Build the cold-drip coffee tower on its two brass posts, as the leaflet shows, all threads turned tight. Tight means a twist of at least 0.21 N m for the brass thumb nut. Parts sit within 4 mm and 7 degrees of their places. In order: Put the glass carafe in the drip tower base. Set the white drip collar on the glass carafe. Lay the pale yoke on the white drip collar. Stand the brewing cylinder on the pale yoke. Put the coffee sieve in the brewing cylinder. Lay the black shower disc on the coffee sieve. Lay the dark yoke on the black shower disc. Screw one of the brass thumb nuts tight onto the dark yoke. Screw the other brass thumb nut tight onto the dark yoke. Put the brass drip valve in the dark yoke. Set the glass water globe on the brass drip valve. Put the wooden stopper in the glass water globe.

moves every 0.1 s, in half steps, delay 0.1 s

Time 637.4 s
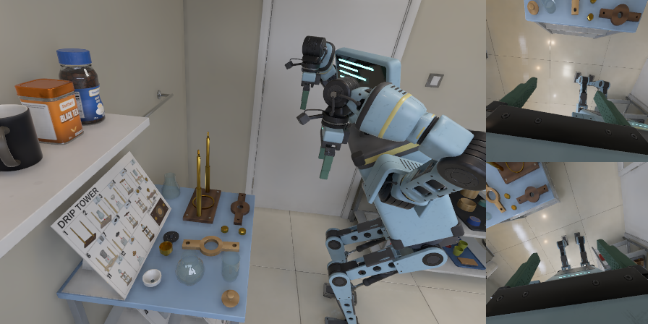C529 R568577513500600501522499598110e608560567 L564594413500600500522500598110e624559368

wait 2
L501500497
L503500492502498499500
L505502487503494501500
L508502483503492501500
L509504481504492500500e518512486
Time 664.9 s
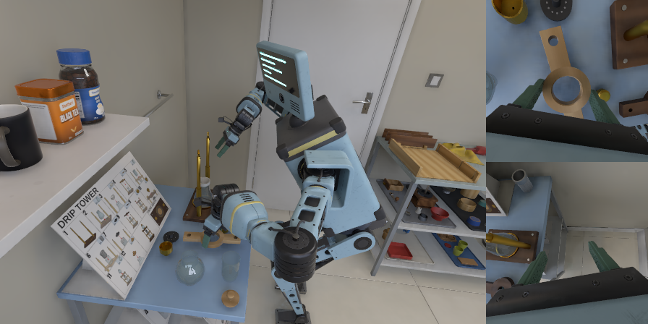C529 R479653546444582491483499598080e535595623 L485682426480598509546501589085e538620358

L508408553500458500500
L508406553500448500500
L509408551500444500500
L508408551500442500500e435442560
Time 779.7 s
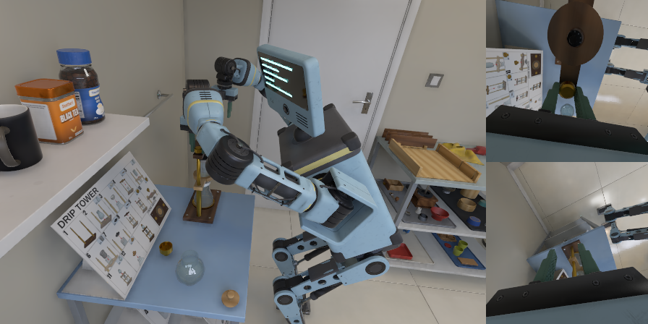C529 R486604541500600501595500470041e540579587 L467612461500600500598500483029e497583394

L503500501501610502500
L503500501501608502500e493512503
L503498501501610502500
L504498500501610502500
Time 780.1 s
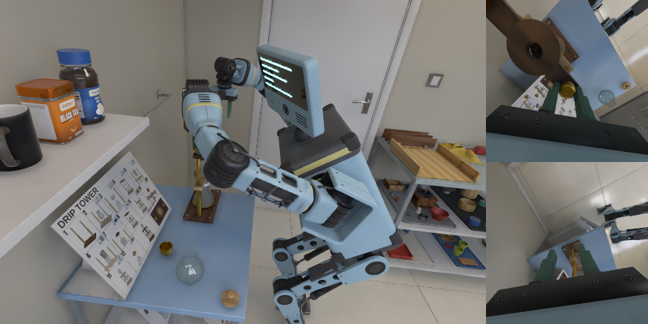C529 R486604541500600501595500470041e540579587 L467613461500600499543499410029e496586395

L504498498501610502500e495510502
L504500498500608500500e503494497
L504500498498604501500e505492496
L503500497498572501500
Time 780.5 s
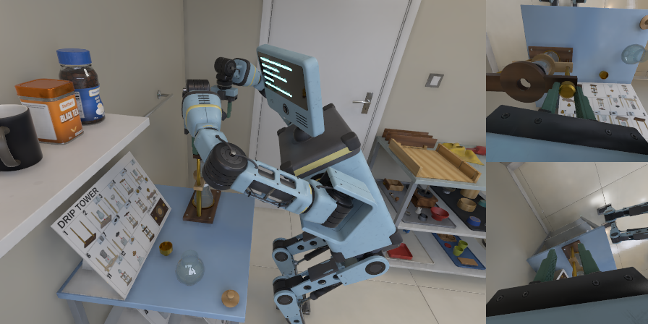C529 R486604541500600501595500470041e540579587 L467613461499600499472499404029e495587396

L503498497498530501500
hold
hold
L502500499500500500500
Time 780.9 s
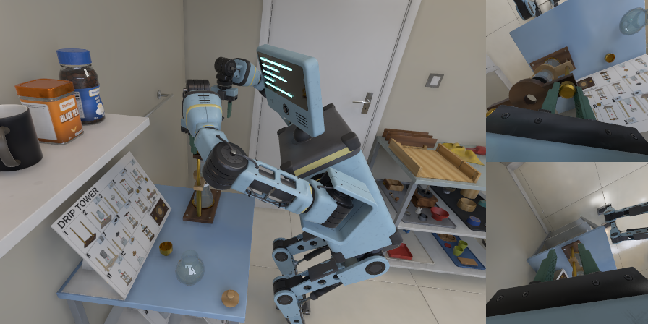C529 R486604541500600501595500470041e540579587 L467613461499600500435499424029e495587396

hold
hold
hold
L500500500
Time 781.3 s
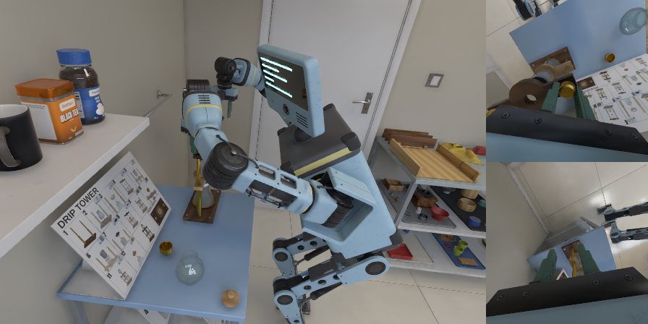C529 R486604541500600501595500470041e540579587 L467613461499600500435499424029e495587396

hold
hold
hold
L501500497500502500510
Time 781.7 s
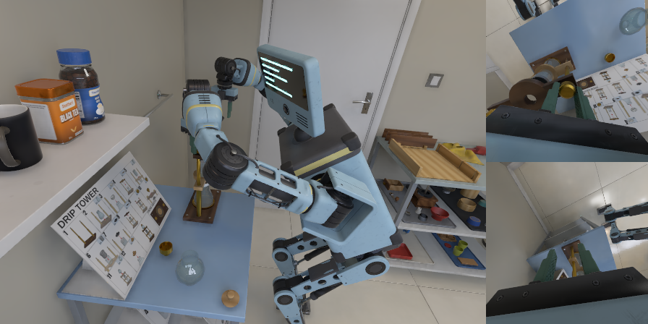C529 R486604541500600501595500470041e540579587 L467613461499600500435499424029e495588396

L503500497500494500500e507482492
L503500497500454500500e512472492
L501498497500412500500
L500500500499394498500e508482499
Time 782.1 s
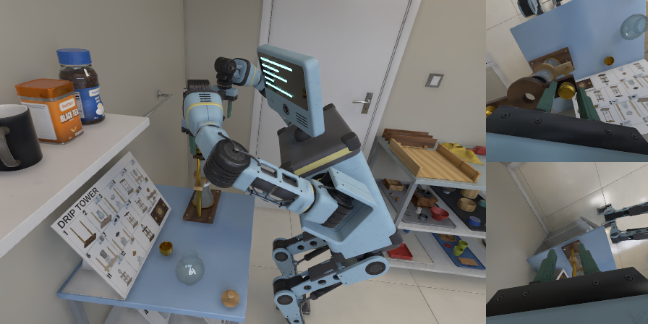C529 R486604541500600501595500470041e540579587 L467613461499600499446499416039e496584395

L500500500501392497500
L500500500502390499500e509482496
L500500500500392500500
L501498502499394498500
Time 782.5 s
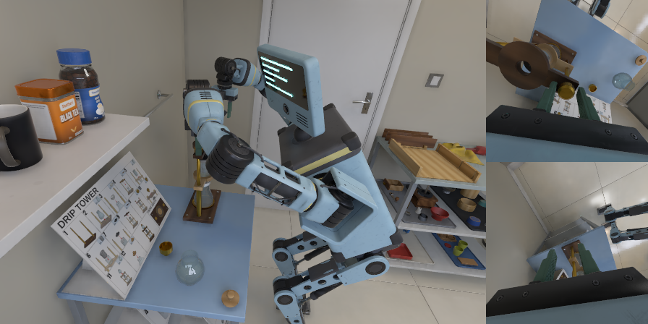C529 R486604541500600501595500470041e540579587 L467613461499600500525500403039e498581394

L501500502499394498500
L500502500500394500500
L500500500500392500500e510482498
L500498500502390499500
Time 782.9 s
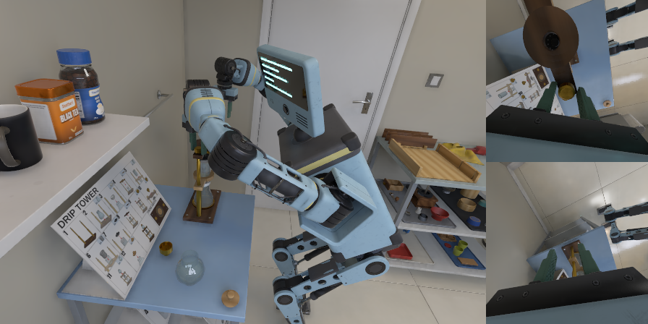C529 R486604541500600501595500470041e540579587 L468613461500600499588500452039e499578394

L500500500502392499500e513478499
L500502500499392498500
L501500502499392498500
L500500500502392499500e513478501
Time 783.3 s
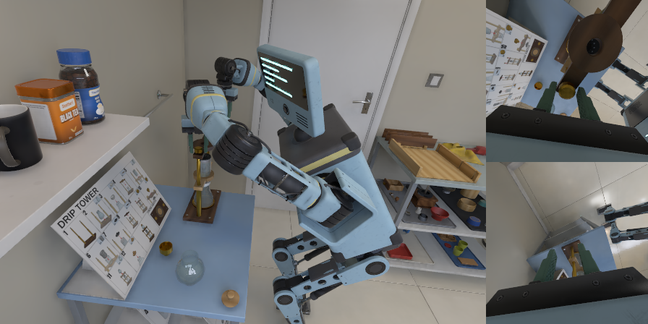C529 R486604541500600501595500470041e540579587 L467613461500600500594501533039e502574394

L499500498502390499500
L500498500500390500500e518474505
L501500502499390498500
L500500500502392499500e518476505
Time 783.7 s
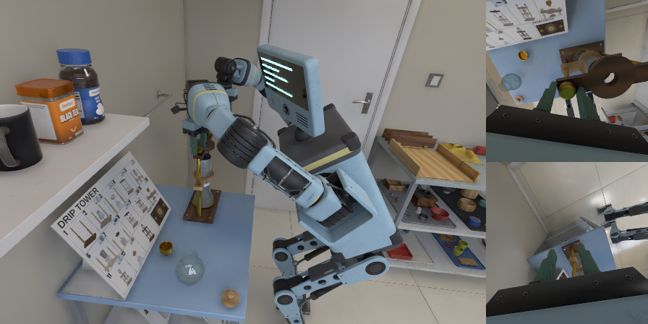C529 R486604541500600501595500470041e540579587 L467612461499600500539500592039e505569395

L500502500502392499500
L502500499499392498500e520476511
L500500500499396498482
L500500500500434500500e503496501
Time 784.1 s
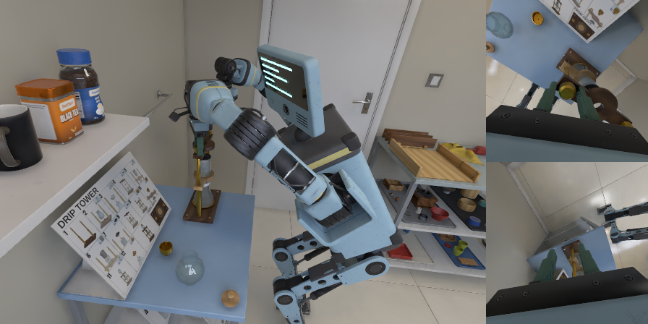C529 R486604541500600501595500470041e540579587 L468613461499600500458500591039e509564396

L500500500500482500500e490512493
L500500500500540500500e469540485
L500500500501588502500e454562481
L499500498501606502500
